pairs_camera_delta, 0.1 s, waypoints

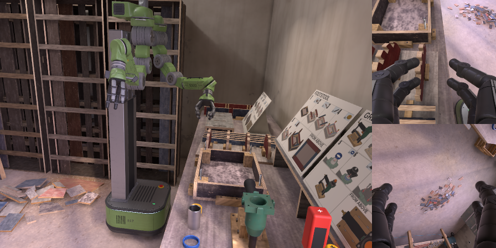R -307 -90 1128, -7 99 -16, 43 -12 -90, 126, tips 18 -74 147, 18 74 147, -18 74 147, -18 -74 147. L 109 -49 1559, -16 84 -52, -98 -9 16, 46, tips 18 31 147, 18 -31 147, -18 -31 147, -18 31 147. Base. Camera 571, 4 -96 -27

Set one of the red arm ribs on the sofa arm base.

R: position x=+0 y=+0 z=+0 rotation rx=+0.1 ry=+0.0 rz=-0.3 thumb thumb_x=+0 thumb_y=+0 thumb_z=+0 index index_x=+0 index_y=+0 index_z=+0 middle middle_x=+0 middle_y=+0 middle_z=+0 ring ring_x=+0 ring_y=+0 ring_z=+0 | L: position x=-1 y=+0 z=+0 rotation rx=-0.2 ry=+0.1 rz=+0.0 grip=+1 thumb thumb_x=+0 thumb_y=+0 thumb_z=+1 index index_x=+0 index_y=+0 index_z=+0 middle middle_x=+0 middle_y=+0 middle_z=+0 ring ring_x=+0 ring_y=+0 ring_z=+0 | base forward=+30 left=-45 turn_left=-0.1
